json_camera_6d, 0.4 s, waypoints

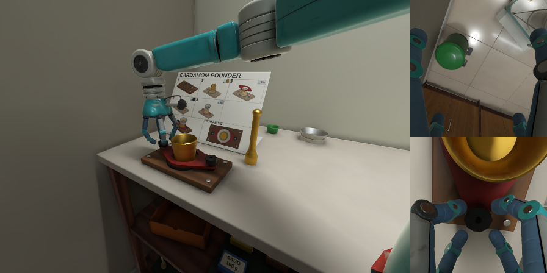R -134 7 484, 7 94 34, -92 19 -33, 39, tips 0 -26 123, 27 0 123, 0 26 123, -27 0 123. L -422 -20 -101, 0 92 39, 77 -24 59, 126, tips 0 73 123, 73 0 123, 0 -73 123, -73 0 123. Base. Head -40 23. Camera 262, 0 -92 -39
{"right": {"position": [-0.134, 0.007, 0.484], "rotation": [0.374, 0.285, -0.882, -0.924, 0.191, -0.330], "gripper": 0.039, "thumb": [0.000, -0.026, 0.123], "index": [0.027, 0.000, 0.123], "middle": [0.000, 0.026, 0.123], "ring": [-0.027, 0.000, 0.123]}, "left": {"position": [-0.422, -0.020, -0.101], "rotation": [-0.641, -0.299, 0.707, 0.767, -0.244, 0.593], "gripper": 0.126, "thumb": [0.000, 0.073, 0.123], "index": [0.073, 0.000, 0.123], "middle": [0.000, -0.073, 0.123], "ring": [-0.073, 0.000, 0.123]}, "base": [0.000, 0.000, 0.000], "head": [-0.696, 0.396]}

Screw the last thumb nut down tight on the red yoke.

{"right": {"position": [-0.134, 0.008, 0.485], "rotation": [0.963, 0.019, -0.267, -0.257, 0.346, -0.902], "gripper": 0.039, "thumb": [0.000, -0.026, 0.123], "index": [0.027, 0.000, 0.123], "middle": [0.000, 0.026, 0.123], "ring": [-0.027, 0.000, 0.123]}, "left": {"position": [-0.422, -0.020, -0.101], "rotation": [-0.641, -0.300, 0.706, 0.767, -0.244, 0.593], "gripper": 0.126, "thumb": [0.000, 0.073, 0.123], "index": [0.073, 0.000, 0.123], "middle": [0.000, -0.073, 0.123], "ring": [-0.073, 0.000, 0.123]}, "base": [0.000, 0.000, 0.000], "head": [-0.695, 0.396]}
